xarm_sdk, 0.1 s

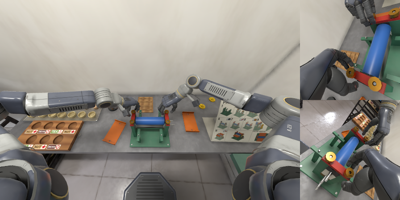R 469 -106 1019, 0 0 -100, -14 99 0, 40, tips 15 19 124, 23 74 125, 7 75 125, -10 40 66, -22 39 59. L 467 105 1019, 0 1 -100, -74 67 0, 41, tips 14 -19 124, 24 -75 126, 6 -74 125, -10 -40 66, -21 -39 59. Base. Head 0 48. Camera 113 0 1528, 67 0 -75, 0 -100 0
right.set_servo_cartesian([469.1, -106.4, 1018.9, 180.0, -0.1, -171.8])
right.set_gripper_position(358)
right.move_thumb(15.4, 19.0, 124.2)
right.move_index(23.4, 74.4, 125.3)
right.move_middle(6.6, 74.6, 124.9)
right.move_ring(-9.7, 39.9, 65.8)
right.move_little(-21.7, 39.1, 59.0)
left.set_servo_cartesian([467.0, 105.0, 1018.6, 179.8, 0.3, -132.2])
left.set_gripper_position(360)
left.move_thumb(14.4, -18.8, 124.0)
left.move_index(23.7, -74.6, 125.6)
left.move_middle(6.1, -74.3, 125.0)
left.move_ring(-9.6, -40.1, 65.5)
left.move_little(-21.1, -38.8, 59.2)
base.move(0.0, 0.0, 0.0)
head.move(0.1, 48.1)

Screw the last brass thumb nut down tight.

right.set_servo_cartesian([470.0, -106.0, 1018.6, 180.3, 0.1, -157.0])
right.set_gripper_position(360)
right.move_thumb(15.4, 18.7, 124.2)
right.move_middle(6.6, 74.5, 124.9)
right.move_ring(-9.7, 39.9, 66.1)
right.move_little(-21.5, 39.1, 59.1)
left.set_servo_cartesian([467.3, 104.1, 1018.3, 179.7, 0.3, -116.9])
left.set_gripper_position(361)
left.move_thumb(14.5, -18.8, 124.0)
left.move_index(23.7, -75.5, 125.6)
left.move_ring(-9.7, -40.2, 65.7)
left.move_little(-21.0, -38.8, 58.4)
base.move(0.2, 0.0, 0.0)
